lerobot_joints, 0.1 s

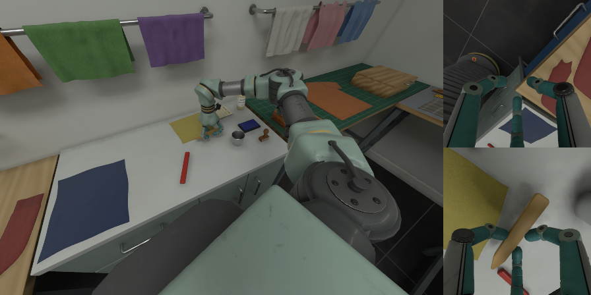R joints 89 51 -102 85 -117 92 16, 536 -355 454, 0 0 -100, -99 16 0, 29, tips 0 -25 132, 19 11 132, -19 11 132. L joints -41 82 62 110 148 -142 -52, 301 547 602, 1 -1 -100, 53 84 0, 39, tips 0 27 147, 24 -14 147, -24 -14 147. Torso joints 343. Base. Head -40 49. Camera 84 -49 974, 50 -43 -75, -64 -76 0
{"right_j1.pos": 88.7, "right_j2.pos": 51.2, "right_j3.pos": -102.0, "right_j4.pos": 85.3, "right_j5.pos": -117.1, "right_j6.pos": 91.7, "right_j7.pos": 15.9, "right_grip.pos": 21, "right_thumb_x.pos": 0.0, "right_thumb_y.pos": -24.7, "right_thumb_z.pos": 132.4, "right_index_x.pos": 18.6, "right_index_y.pos": 11.1, "right_index_z.pos": 131.6, "right_middle_x.pos": -18.8, "right_middle_y.pos": 10.7, "right_middle_z.pos": 131.5, "left_j1.pos": -41.5, "left_j2.pos": 82.5, "left_j3.pos": 61.7, "left_j4.pos": 109.8, "left_j5.pos": 147.5, "left_j6.pos": -142.4, "left_j7.pos": -52.4, "left_grip.pos": 28, "left_thumb_x.pos": 0.0, "left_thumb_y.pos": 27.4, "left_thumb_z.pos": 146.6, "left_index_x.pos": 24.3, "left_index_y.pos": -13.7, "left_index_z.pos": 146.6, "left_middle_x.pos": -24.3, "left_middle_y.pos": -13.8, "left_middle_z.pos": 146.6, "t1.pos": 343.0, "forward.pos": 0.0, "left.pos": 0.0, "turn_left.pos": 0.0, "pan.pos": -40.1, "tilt.pos": 48.6}

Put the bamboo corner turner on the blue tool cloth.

{"right_j1.pos": 88.9, "right_j2.pos": 51.1, "right_j3.pos": -102.0, "right_j4.pos": 85.6, "right_j5.pos": -117.2, "right_j6.pos": 92.0, "right_j7.pos": 16.2, "right_grip.pos": 10, "right_thumb_x.pos": 0.0, "right_thumb_y.pos": -21.3, "right_thumb_z.pos": 130.8, "right_index_x.pos": 18.6, "right_index_y.pos": 8.2, "right_index_z.pos": 130.6, "right_middle_x.pos": -18.5, "right_middle_y.pos": 7.3, "right_middle_z.pos": 130.5, "left_j1.pos": -41.5, "left_j2.pos": 82.5, "left_j3.pos": 61.7, "left_j4.pos": 109.8, "left_j5.pos": 147.5, "left_j6.pos": -142.4, "left_j7.pos": -52.4, "left_grip.pos": 28, "left_thumb_x.pos": 0.0, "left_thumb_y.pos": 27.7, "left_thumb_z.pos": 146.7, "left_index_x.pos": 24.7, "left_index_y.pos": -13.5, "left_index_z.pos": 146.7, "left_middle_x.pos": -24.7, "left_middle_y.pos": -13.6, "left_middle_z.pos": 146.7, "t1.pos": 343.0, "forward.pos": 0.0, "left.pos": 0.0, "turn_left.pos": 0.0, "pan.pos": -40.0, "tilt.pos": 48.5}
